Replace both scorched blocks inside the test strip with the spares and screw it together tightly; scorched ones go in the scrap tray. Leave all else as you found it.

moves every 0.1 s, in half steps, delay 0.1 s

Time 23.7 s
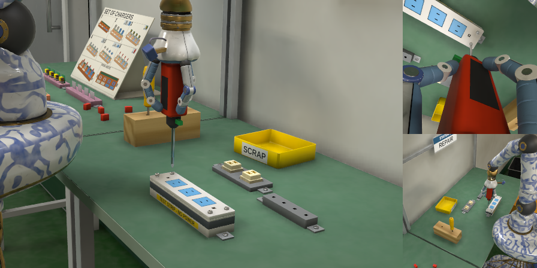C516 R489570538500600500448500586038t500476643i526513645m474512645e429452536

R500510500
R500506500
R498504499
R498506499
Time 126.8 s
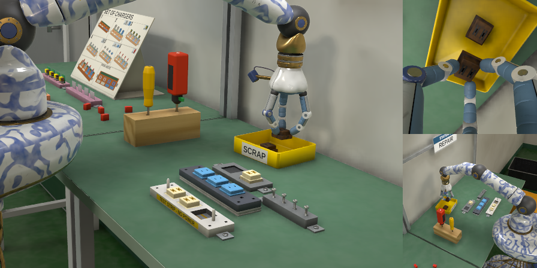C516 R553597599500600500586500552031t500476646i522511646m481511645e481509570

hold
hold
hold
R502516501
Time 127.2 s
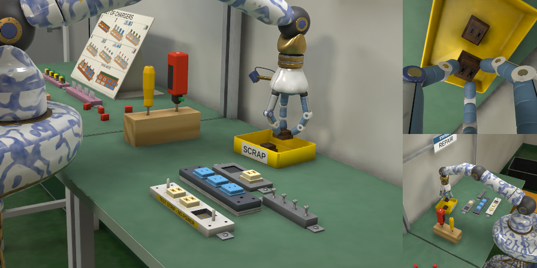C516 R553597600500600500586500552031t500476646i522511646m481511645e481510570

R504534505
R502542504
R501538503
R500530500
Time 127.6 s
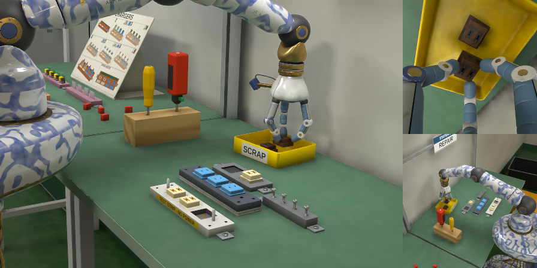C516 R554603600500600500586500552031t500476646i522511646m481511645e482514570

R500522500
R498516499
R498512499
hold
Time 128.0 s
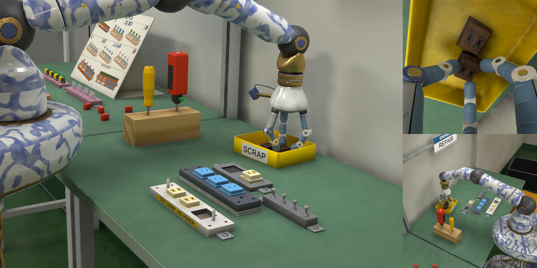C516 R554608600500600500586500552031t500476646i522511646m481511645e483517571

hold
hold
Rt500506498i493496497m504496498
Rt500502499i498499499m501499499
Rt500499500i501500500m499500500
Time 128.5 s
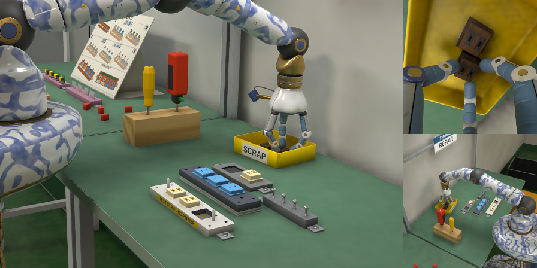C516 R553609600500600500586500552032t500475646i522512646m481511645e483517571

Rt500499500i501500500m499501500
Rt500498500i502501500m499501500
Rt500498500i502501500m498501500
Rt500497500i503502500m497502500
Rm496502500
Rt500498500m496502501
Rt500498500m496502501
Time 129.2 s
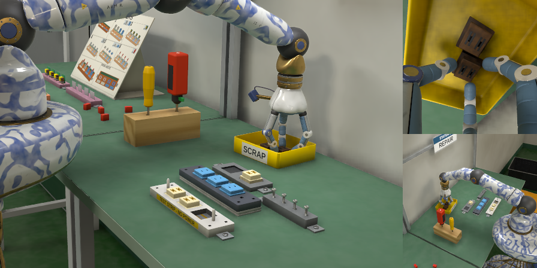C516 R553609600500600500586500552040t500471646i525514646m477514645e483517571

R500496500i501501501
R500482500
R500466500
R501456498
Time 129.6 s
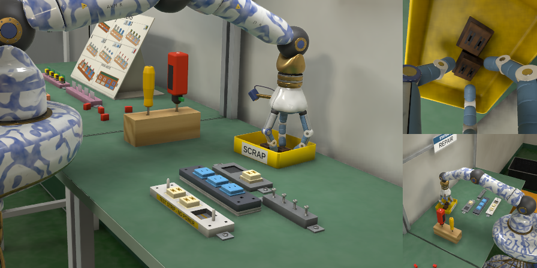C516 R554608600500600500586500552045t500469646i527515647m474515646e483516571

R497458493
R487472471
R472488446
R462496423
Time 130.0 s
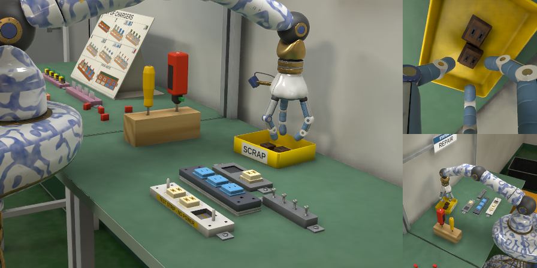C516 R553600598500600500585500552046t500469646i527515647m474515646e481509569

R457498413
R453500408
R452500405
R454498406
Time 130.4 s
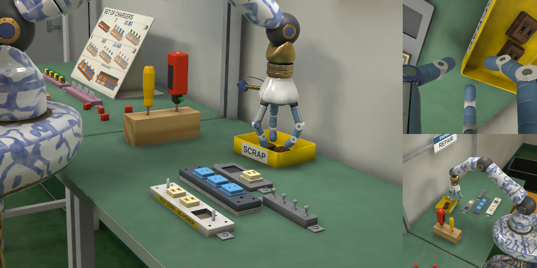C516 R544600580501600500586499552046t500469646i527515647m474515646e478493561

R455498409
R459500421
R466502433
R479512454
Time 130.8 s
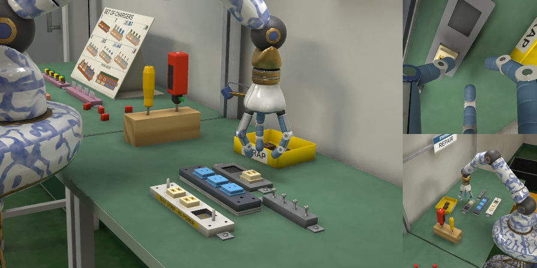C516 R535600561501600500586499552046t500469646i527515647m474515646e474483552

R488522474
R495518490
hold
hold
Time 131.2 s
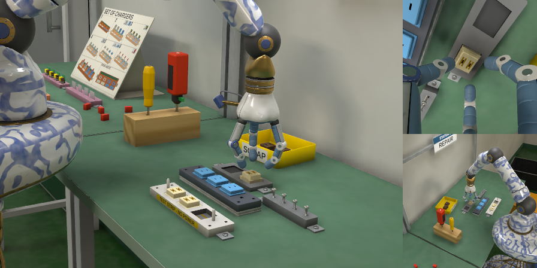C516 R531603555500600500585500552046t500469646i527515647m474515646e474483548

hold
R500510500
R500518500
R500520500
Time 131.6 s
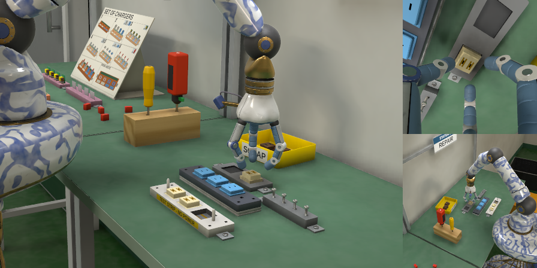C516 R531604555500600500586500552046t500469646i527515647m474515646e474483549

R500516500
R498516499
R500514500
R500508500
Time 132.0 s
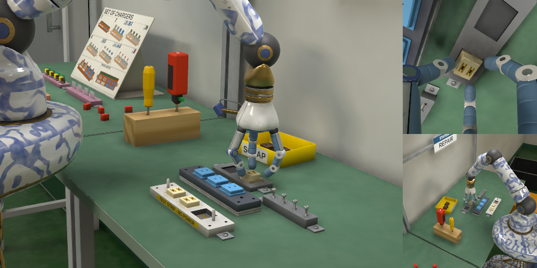C516 R531608554500600500586500552046t500469646i527515647m474515646e476485549

R500502500500498500500
hold
hold
Rt500502501i497499500m502499501
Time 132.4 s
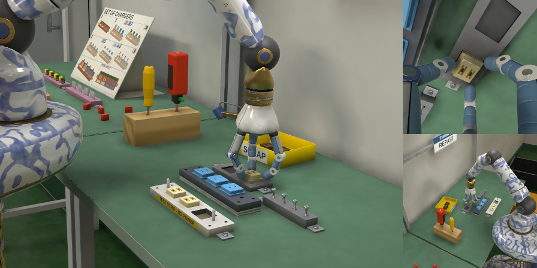C516 R531609554500600500585500553046t500469646i527515647m474515646e476486549

Rt500507501i495498500m506496501
Rt500510500m504497500
Rt500506500i495497500m505497500
Rt500502500i495497500m504498500
Rt500503499i497498499m503498499
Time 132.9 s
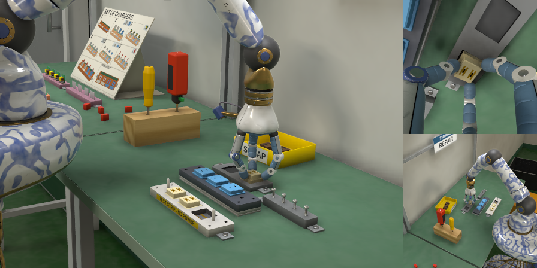C516 R531609554500600500585500553034t500476647i523513647m478513647e476486549

Rt500507497i494496497m507496497
Rt500510496i490494495m510494495
Rt500510496i489494495m511494495
R500492500t500508497i491495496m509495496
